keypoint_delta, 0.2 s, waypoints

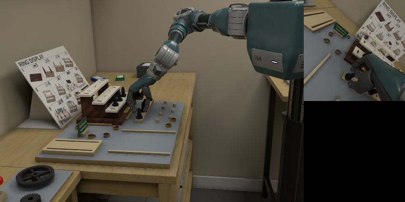R -60 407 1183, 0 100 0, -99 0 17, 24, tips 15 27 124, 24 67 126, 6 66 125, -10 40 66, -22 39 59. Base. Camera 478, -1 30 95, 100 4 0

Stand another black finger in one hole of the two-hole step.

R499500500494499502508499499t500504500i500495500m500496500r500500500l500500500 B500500500
